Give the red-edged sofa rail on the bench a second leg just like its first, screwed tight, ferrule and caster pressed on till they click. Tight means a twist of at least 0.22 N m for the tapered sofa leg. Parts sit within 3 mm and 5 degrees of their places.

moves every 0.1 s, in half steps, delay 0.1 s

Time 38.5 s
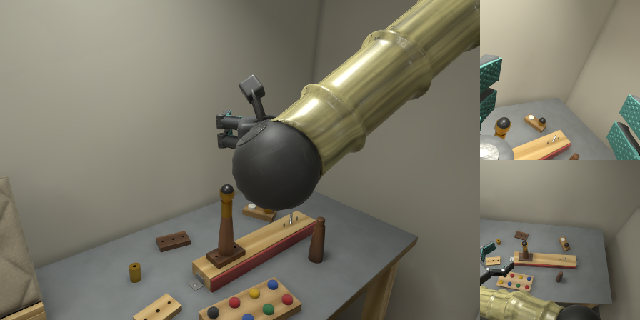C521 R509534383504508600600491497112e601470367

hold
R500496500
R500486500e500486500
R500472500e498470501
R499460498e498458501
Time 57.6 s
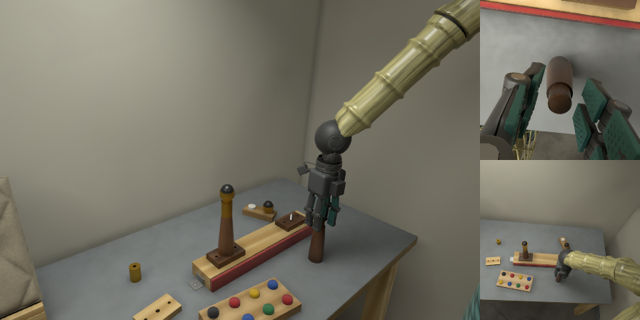C521 R555614436500600500586500552042e633465420

R499500498500500500473
hold
hold
hold
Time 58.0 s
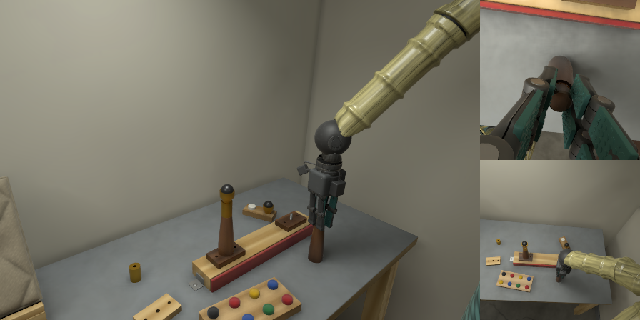C521 R555614436500600500586500552018e632465419

hold
R500476500
R497452504
R492436515500502500500
R485434532
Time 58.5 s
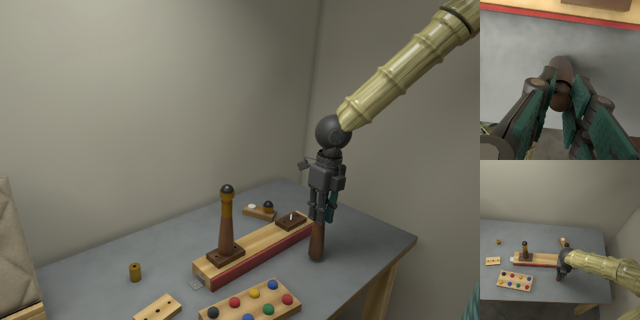C521 R555609436500600500586500552018e636464417

R475442556
R467454571
R466462574502502499500
R467464568
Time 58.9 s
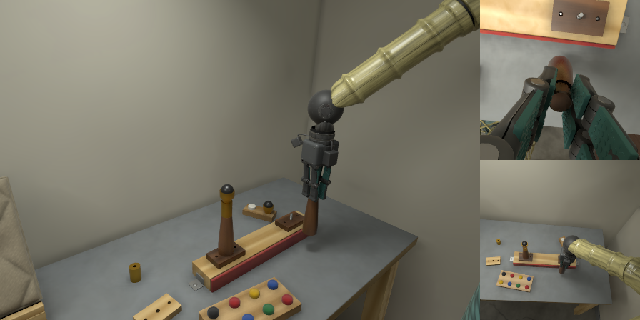C521 R550597447500600499586500551018e640464417

R474472551
R483480533
R493490517500502500500
hold
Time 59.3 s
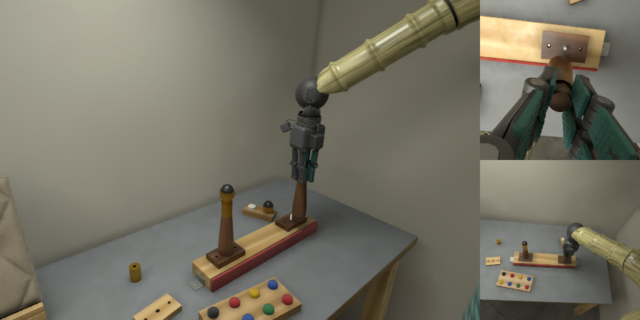C521 R544591459500600500587500550018e637466420

hold
hold
hold
hold
R489502514
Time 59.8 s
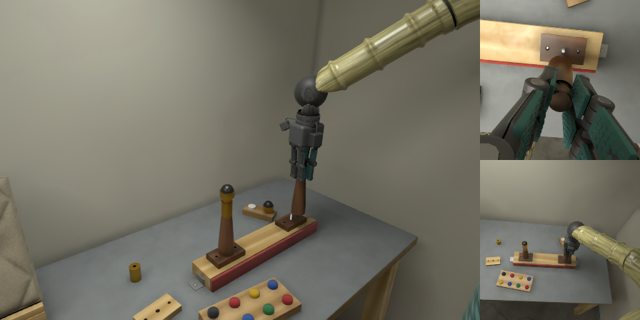C521 R544590460500600500587500549018e637466420

R481504530
R481508528
R489512517
R495512507
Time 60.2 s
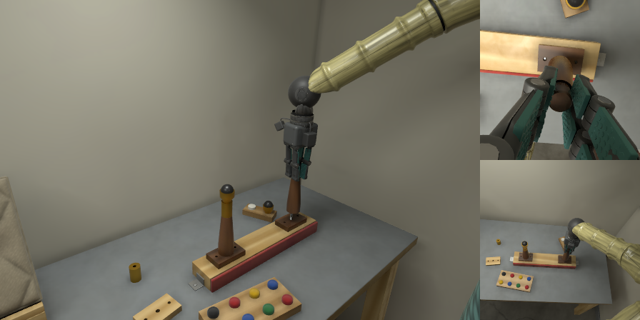C521 R541592465501600500587500549018e633468423

R498512501
R499512498
R499514498
R499514498
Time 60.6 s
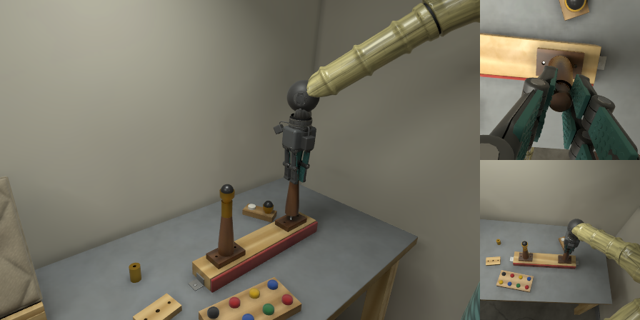C521 R541595465500600500587500549018e632469424

R500514500
R500516500e500510509
R499516498
R499510498
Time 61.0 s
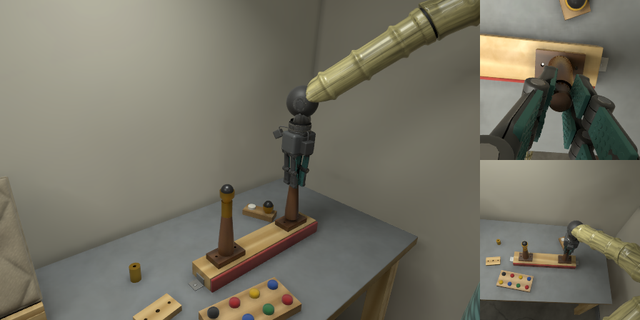C521 R541599465500600500587500549018e631471425

hold
hold
R498504501501544502500
R498504501501588502500
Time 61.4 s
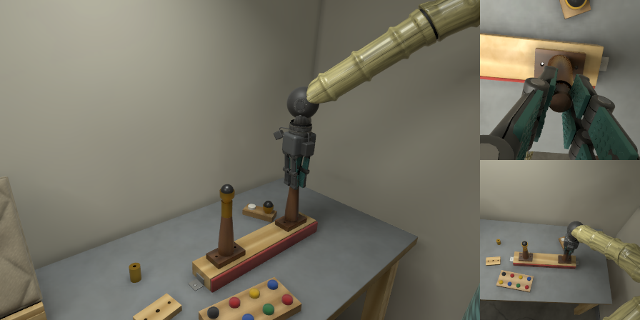C521 R541599465500600500589500546018e631471426

R497502499501606502500
R497500499503608501500
R497500499502610499500
R499498498502610499500
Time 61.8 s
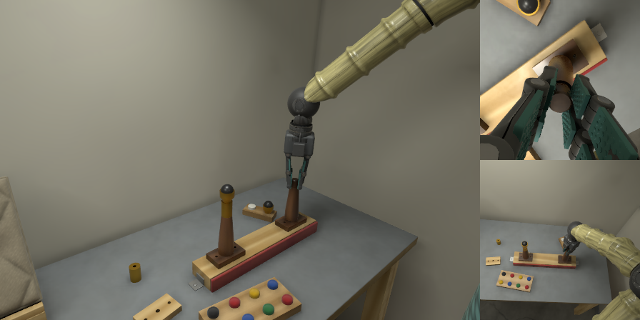C521 R541599465500600499596500471018e620463418

R499498498502608499500
R499498498500608500500
R499498498502608499500
R497498499502608499500
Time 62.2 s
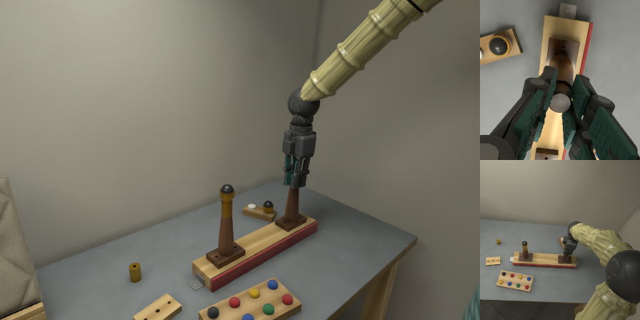C521 R541599465499600499544499410018e604455408

R497498499502608499500
R496498497502606499500
R498498496502606499500
R496498497502608499500e407498446
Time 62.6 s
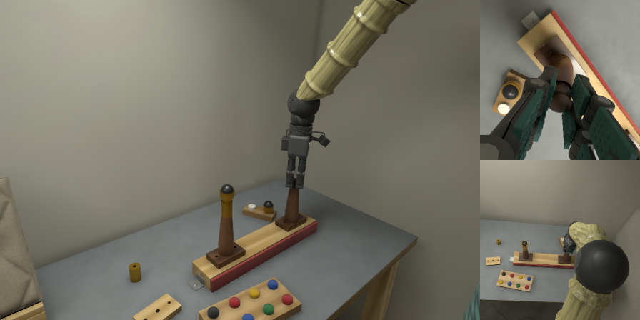C521 R541599465499600499466499406018e588452398

R496498497500608500500
R496498497500604500500
R496498497499590498500
R496498497501572497510
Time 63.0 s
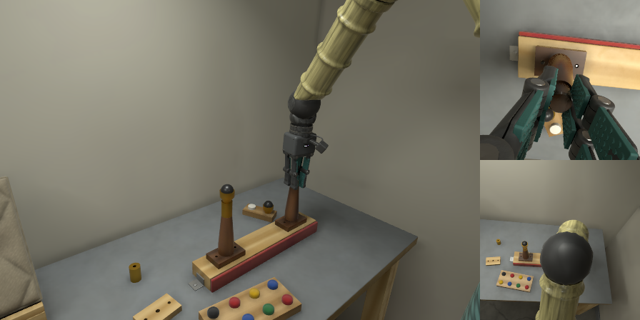C521 R541599465499600500409499458018e571452389

R496498497501542497500e453510474
R498498496500510500500
R500500500500460500500
R503500501499416498500
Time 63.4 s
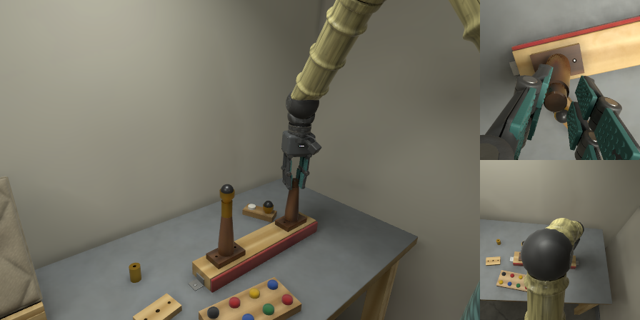C521 R541599465500600500402500478028e562454384

R503500501499394498500
R500500500499392498500
R499500498502392499500
R500500500500394500500e575500541
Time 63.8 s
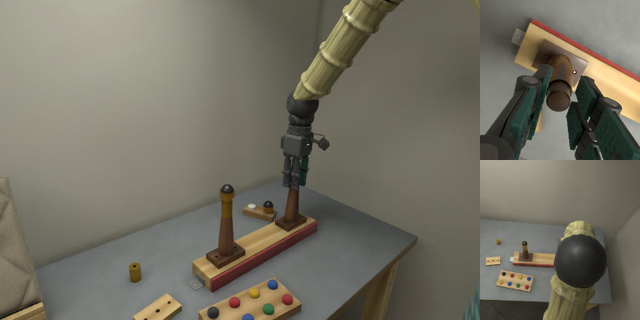C521 R541599465500600500445500416028e577452393

R502500499499394498500
R500500500499394498500
R500500500500394500500
R500498500500394500500
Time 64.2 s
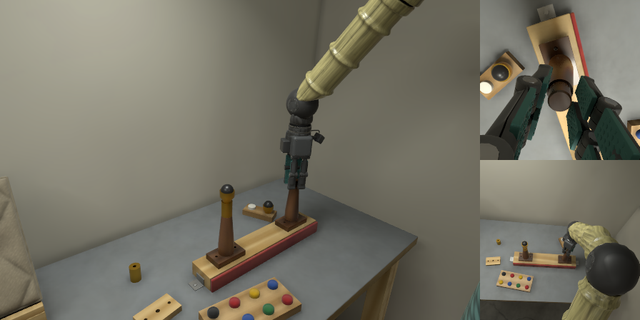C521 R541599465500600500522500403028e593453402

R502498499500394500500
R500500500499394498500
R499502498499394498500
R500502500500394500500
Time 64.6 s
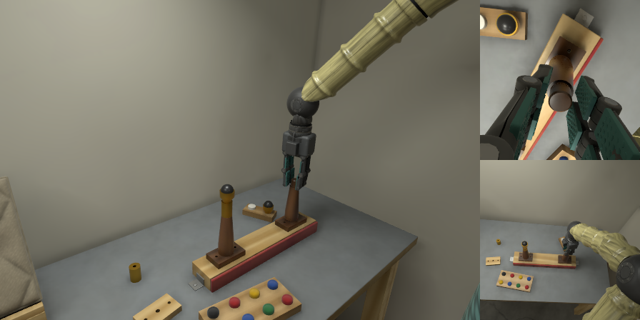C521 R541599465500600500586499448028e611458412

R500500500500394500500
R499500498499394498500
R499500498501394497500
R499500498500396500500
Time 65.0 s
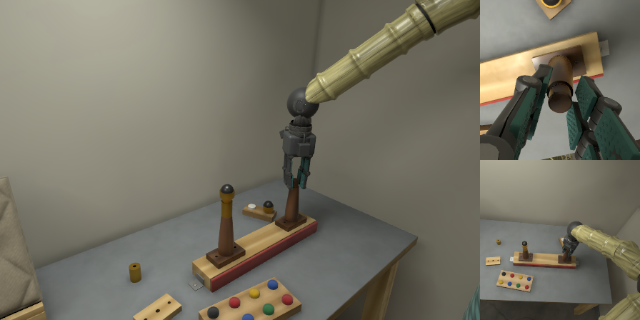C521 R541599465500600500597500526028e626467423

R499500498500408500500
R500500500500428500488
R499500498500458500500
R499498498500484500500
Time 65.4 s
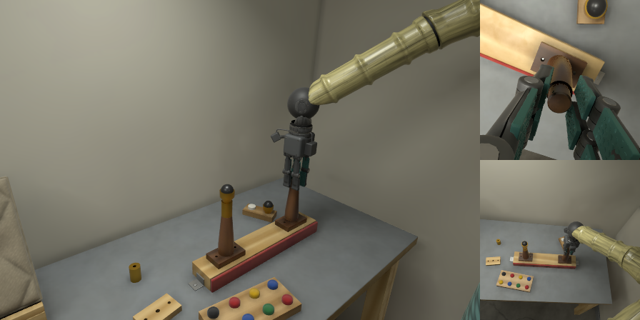C521 R541599465500600500564500577020e636476429

hold
hold
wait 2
R499500498500544500500
R499500498500588500500
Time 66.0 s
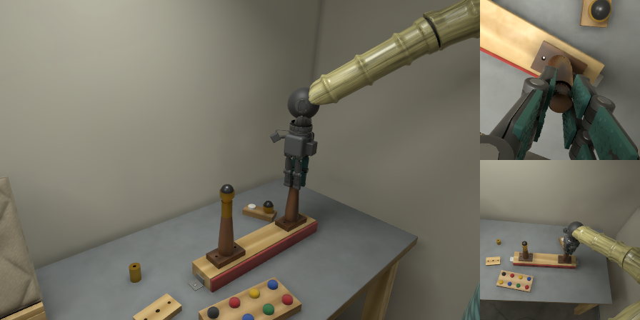C521 R541599465500600500561500579019e637477430

R497500499500606500500
R499500498500608500500
R499500498501608502500
R499498498502608499500
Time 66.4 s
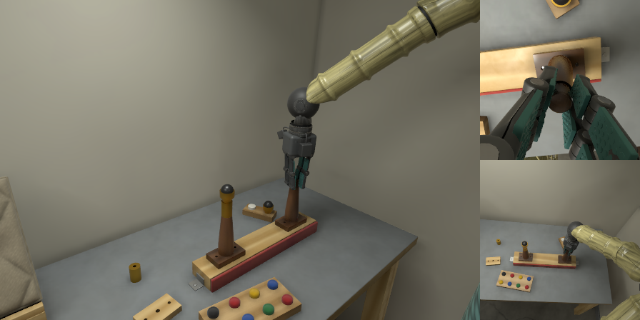C521 R541599465500600500598500519019e627468423

R499498498502608499500
R499498498500608500500
R499498498501606502500
R499498498500606500500
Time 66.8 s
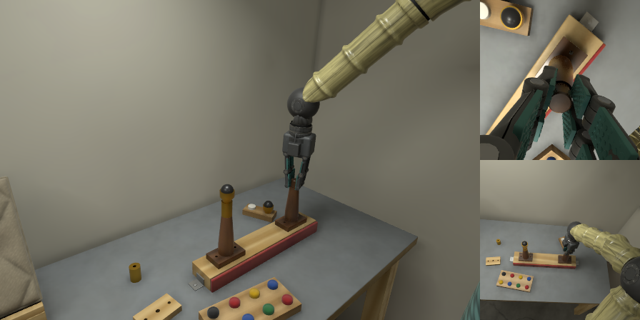C521 R541599465500600500581500442019e612459413

R497498499500608500500
R497498499500608500500
R499498498502606499500
R499498498502606499500
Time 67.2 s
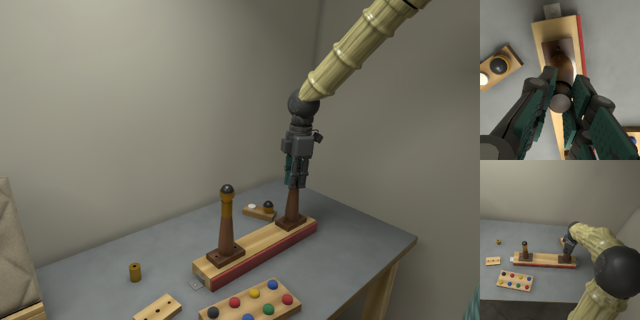C521 R541599465500600499514499401019e596453403

R496498497500606500500
R496498497501606502500
R496498497500606500500e411502449
R496498497500604500500
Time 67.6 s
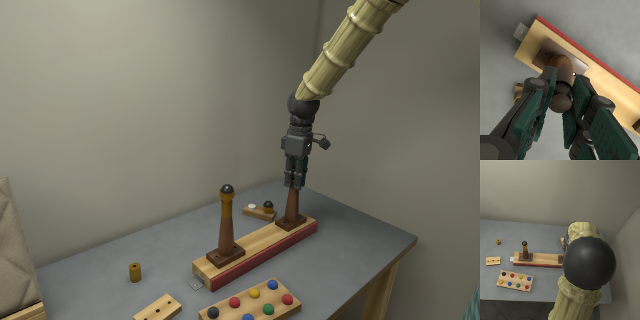C521 R541599465499600499439499421019e579452394

R496498497502592499500
R496498497502572499509
R496498497500542500500
R496498497500508500500
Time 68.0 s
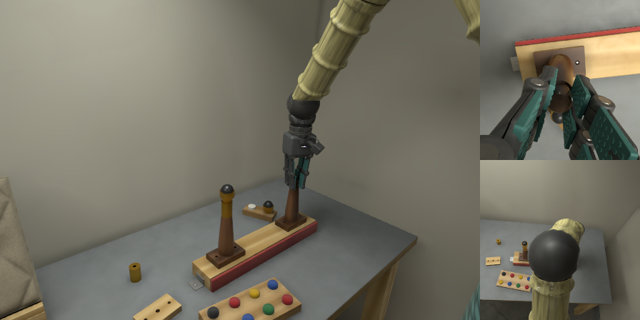C521 R541600465500600500403500477019e564454385

R502500499500458500500
R504500500499416498500
R503500501499396498500
R500500500499392498500
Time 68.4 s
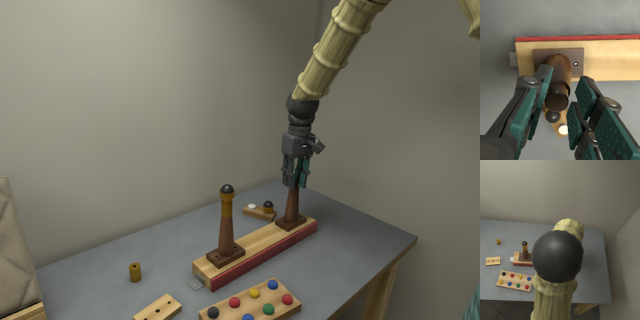C521 R541599465500600500411500454028e569453388

R499500498500392500500
R500498500500392500500
R500500500500394500500
R500500500500394500500e571510542
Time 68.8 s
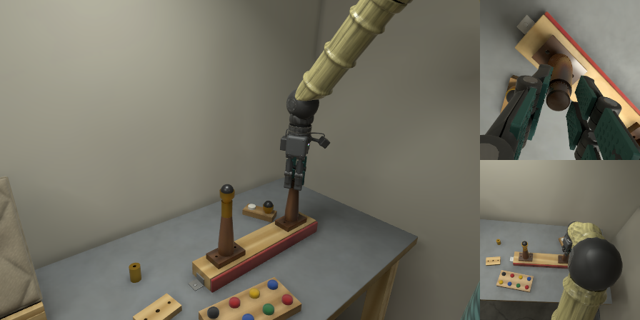C521 R541599465500600500473500404028e587452398

R499500498501394497500
R499498498501394497500
R500500500499394498500
R503500501500394500500
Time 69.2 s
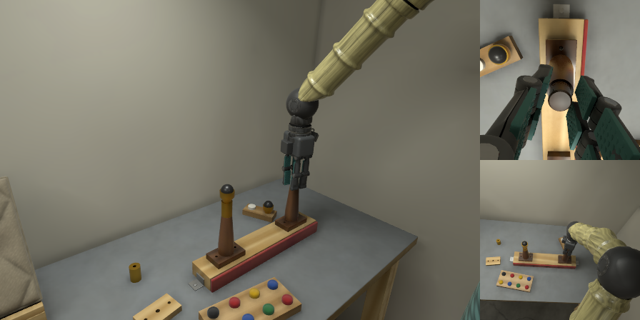C521 R541599465501600500551500414028e602455407

R500502500500394500500
R499500498499394498500
R499500498499394498500
R500500500499394498500
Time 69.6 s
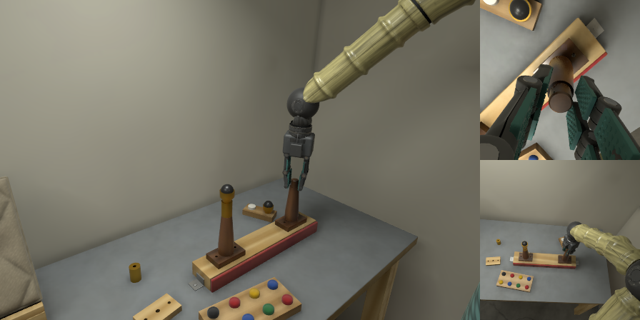C521 R541599465500600500597500476028e618462418

R500500500500394500500
R499500498500396500500
R499500498499408498500
R499500498499428498489
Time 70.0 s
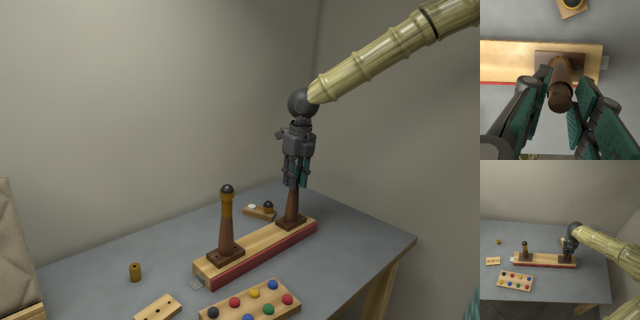C521 R541599465500600500585500553028e632472427

R497500499500458500500
R499500498500484500500
hold
hold
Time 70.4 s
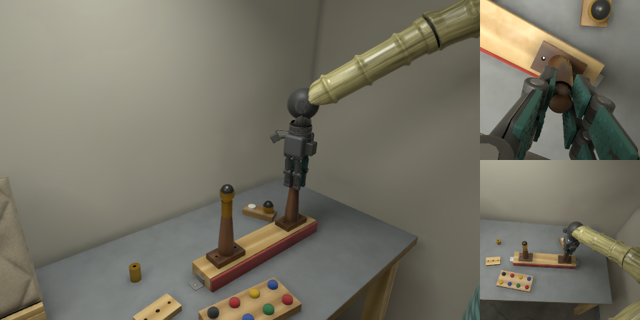C521 R541599465500600500561500579019e637477430

R499500498500544500500
R499500498501590502500
R499500498501608502500
R499500498500608500500
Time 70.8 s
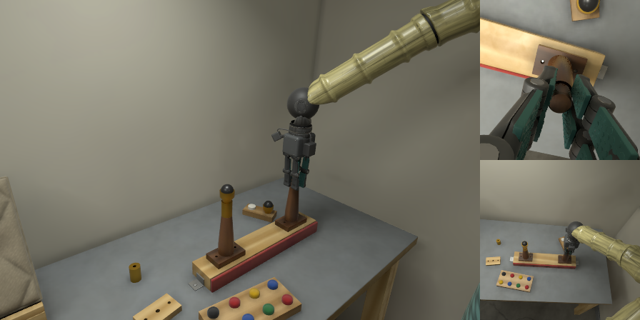C521 R541599465500600500583500556019e632473427

R499500498500608500500
R499500498500608500500
R499500498501606502500
R499498498500606500500
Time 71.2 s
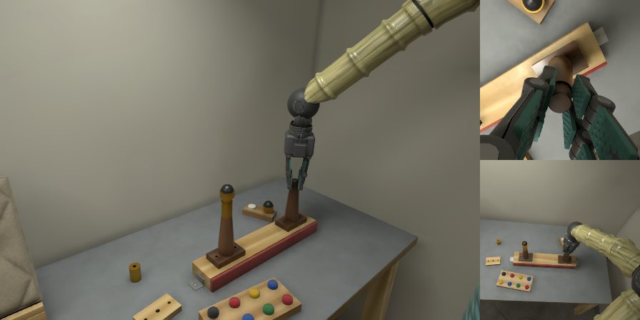C521 R541599465500600500598500478019e619463418

R499498498500608500500
R497498499500608500500
R497498499502606499500
R499498498500606500500
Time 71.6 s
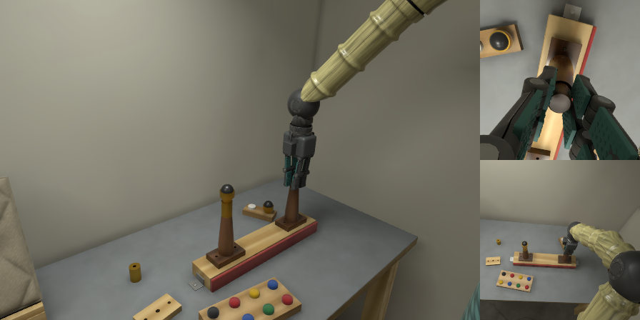C521 R541600465500600499552500415019e604456409

R499498498500606500500
R499498498500606500500
R496498497502606499500
R496498497502608499500
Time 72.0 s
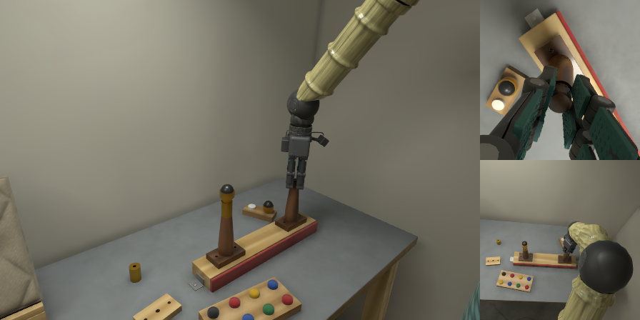C521 R541600465500600499475499403019e587452399

R496498497501608502500
R496498497501604502500
R498498496500590500500
R496498497500572500509
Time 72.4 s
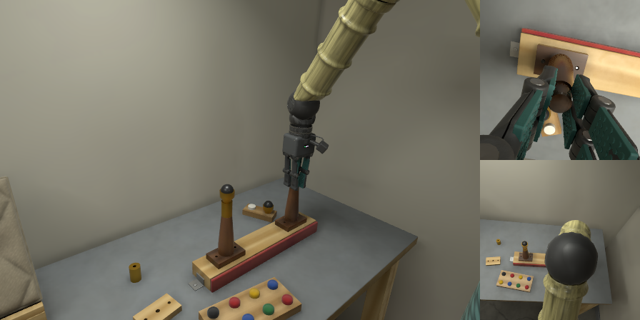C521 R541600465500600500418500443019e571453389

R496498497500542500500
R499498498500508500500
R502500499500458500500
R503502501499414498500
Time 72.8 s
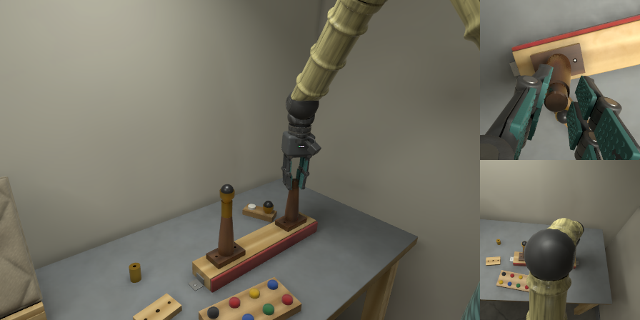C521 R541599465500600500402500482028e563454385

R503500501499396498500
R500500500499394498500e575494541
R499500498500392500500
R500498500500392500500
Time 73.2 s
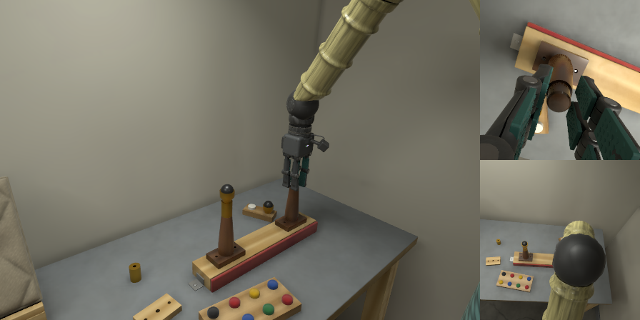C521 R541600465500600499437500422028e578452393

R503498501500394500500
R502500499502394499500
R499500498501394497500
R497500499499394498500
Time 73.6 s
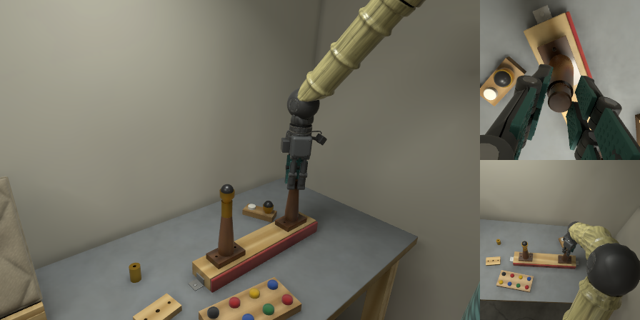C521 R541600465500600500513500401028e596453403

R500500500499394498500
R503500501500394500500e572528544
R500500500500394500500
R498500496499394498500
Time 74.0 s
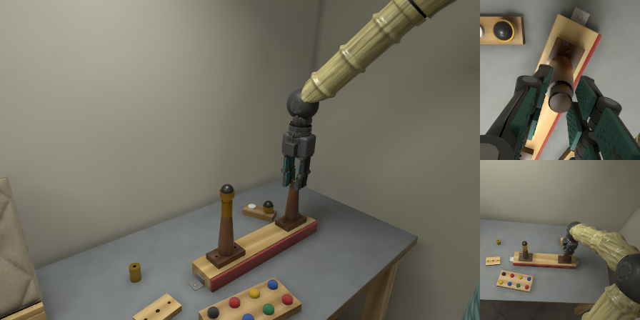C521 R541600465500600500580500440028e612459413

R499500498499394498500
R500500500499394498500
R500500500500394500500
R499500498500396500500
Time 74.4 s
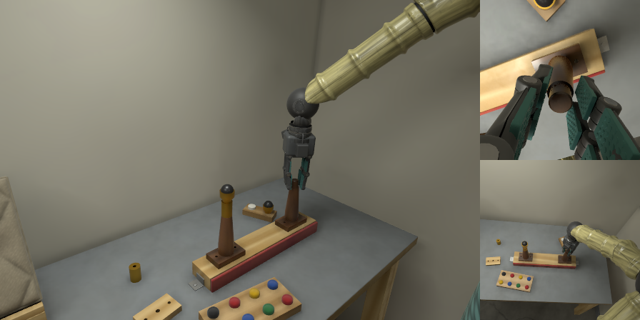C521 R541599465500600500599500516028e626468423

R499500498499408498500
R500500500499428498489
R497500499500458500500
R499500498500484500500
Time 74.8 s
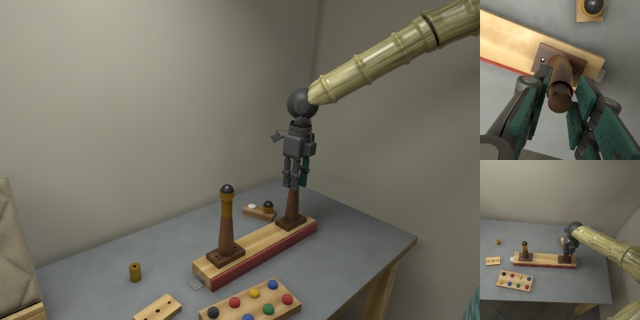C521 R541600465500600500567500574028e636477430

hold
hold
R499500498500500500497
hold
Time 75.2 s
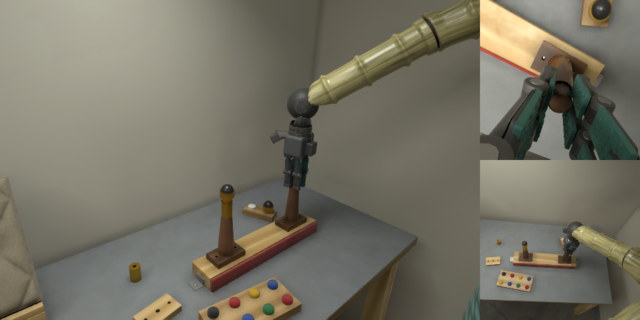C521 R541599465500600500561500579019e637478430

hold
hold
R499500498501546502500
R499500498501590502500
R499500498500606500500
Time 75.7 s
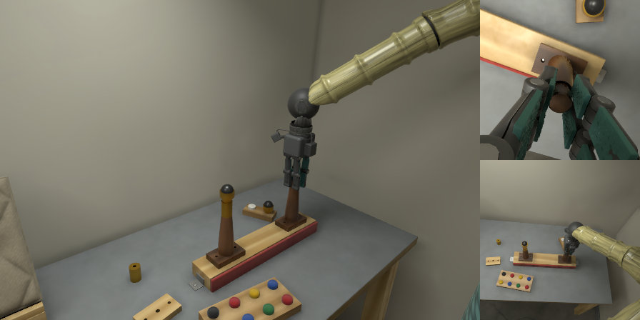C521 R541599465500600500571500571019e636476429

R499500498500608500500
R499500498500608500500
R499500498500608500500
R499500498500608500500
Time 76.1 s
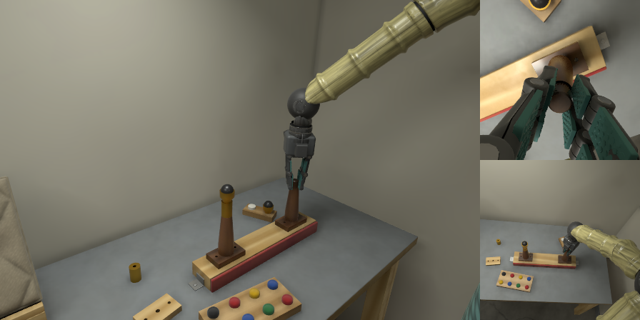C521 R541600465500600499599500489019e624466421

R499500498502606499500
R499500498502606499500
R497500499500608500500
R499500498501608502500
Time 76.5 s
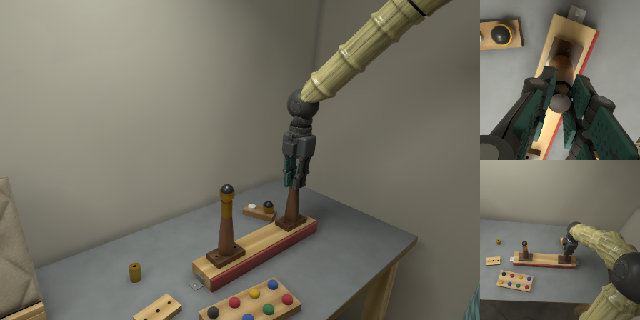C521 R541600465500600500561500421019e608457411

R499498498501606502500
R497498499500606500500
R497498499500606500500
R496498497502606499500
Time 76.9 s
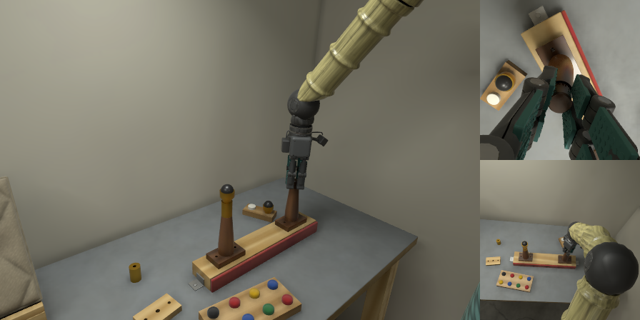C521 R541600465500600499485499401019e592453402

R496498497502606499500
R496498497500606500500
R496498497500604500500
R496498497500592500500
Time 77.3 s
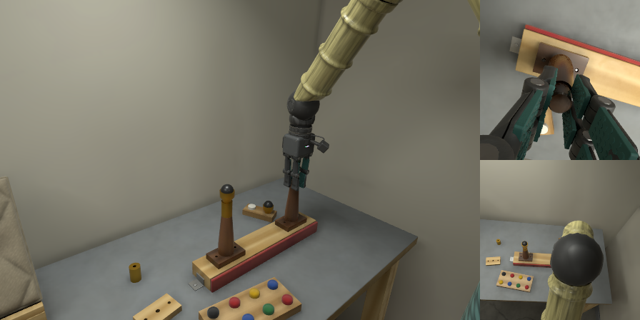C521 R541600465500600499418499442019e575452392

R496498497500572500509
R496498497500542500500
R498498496500508500500
R502500499502458499500
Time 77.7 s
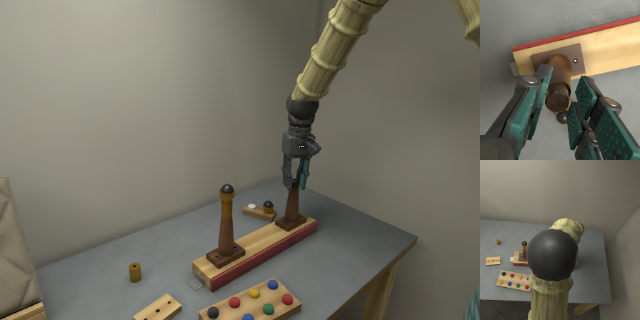C521 R541600465500600500402500483028e564454386

R503500501500416500500
R503500501499396498500
R500500500499392498500
R497500499500392500500
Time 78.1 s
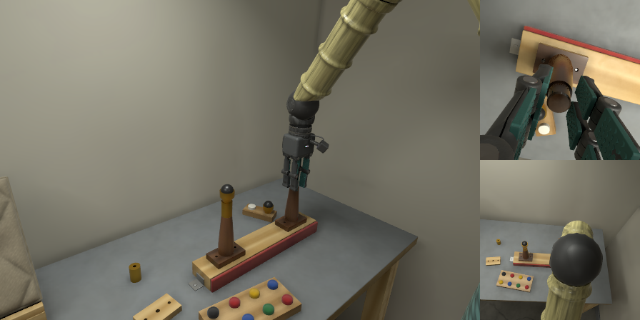C521 R541600465500600500430500429028e575452392

R500500500500394500500
R503500501501394497500e570508541
R500500500501394497500
R499500498500394500500
